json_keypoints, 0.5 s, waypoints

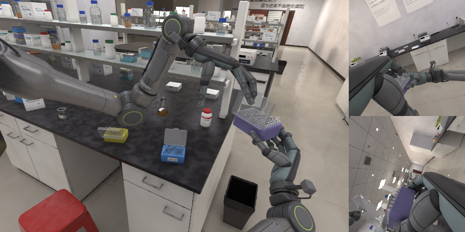R 829 82 361, -15 91 39, 99 16 1, 80, tips 19 7 148, 25 105 149, 5 105 149, -15 99 145, -33 100 130. L 688 119 464, 7 -33 -94, -82 52 -24, 114, tips 18 13 147, 25 -123 149, 5 -125 149, -15 -126 144, -33 -123 122. Camera 388 -292 669, 31 83 -47, 95 -32 4
{"right": {"points": [846.7, -27.2, 314.0, 779.3, 73.8, 360.6, 878.3, 89.6, 361.8], "thumb": [18.6, 7.1, 148.1], "index": [24.9, 104.8, 149.2], "middle": [4.8, 105.5, 149.3], "ring": [-14.7, 98.8, 144.6], "little": [-32.9, 100.5, 129.8]}, "left": {"points": [680.0, 158.8, 576.9, 633.1, 153.8, 447.7, 743.0, 84.0, 480.3], "thumb": [17.8, 13.0, 146.8], "index": [25.3, -122.8, 148.9], "middle": [4.6, -124.5, 149.0], "ring": [-14.8, -125.7, 144.4], "little": [-33.4, -122.9, 122.4]}}

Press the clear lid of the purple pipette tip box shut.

{"right": {"points": [846.8, -27.1, 314.4, 787.0, 75.1, 361.2, 871.0, 88.4, 362.2], "thumb": [19.6, 35.1, 146.1], "index": [24.5, 86.8, 148.2], "middle": [5.2, 95.6, 148.4], "ring": [-14.7, 98.5, 144.6]}, "left": {"points": [755.4, 171.5, 548.1, 709.6, 166.1, 418.6, 819.5, 96.7, 452.1], "thumb": [17.7, 13.1, 146.7], "index": [25.5, -124.8, 148.7], "middle": [4.6, -123.9, 149.7], "little": [-33.5, -123.0, 122.6]}}
